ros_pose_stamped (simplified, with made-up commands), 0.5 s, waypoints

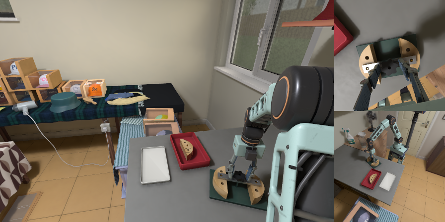R 504 -145 1053, 0 0 -100, -12 -99 0, 60. Base. Camera 11 140 1603, 89 5 -46, 6 -100 0
pose: {position: {x: 0.5038, y: -0.1449, z: 1.0527}, orientation: {x: 0.998, y: -0.061, z: 0.002, w: 0.001}}
gripper: {position: 0.0598}
base: {forward: 0.0000, left: 0.0000, turn_left: 0.000}

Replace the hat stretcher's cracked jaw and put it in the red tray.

pose: {position: {x: 0.5040, y: -0.1450, z: 1.0528}, orientation: {x: 0.965, y: 0.264, z: 0.000, w: 0.002}}
gripper: {position: 0.0199}
base: {forward: 0.0000, left: 0.0001, turn_left: 0.000}
